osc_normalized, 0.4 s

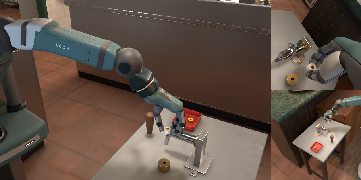R 624 314 1000, 0 0 -100, 88 47 0, 15, tips 15 30 124, 24 59 126, 6 60 125. Camera 969 -236 1490, -57 66 -49, 76 65 -1

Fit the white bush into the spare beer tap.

[0.000, 0.344, 0.215, -0.001, 0.004, 0.111, 0.99, 0.000, 0.000, 0.000, 0.000, 0.000, 0.000, 0.000, 0.000, 0.000]
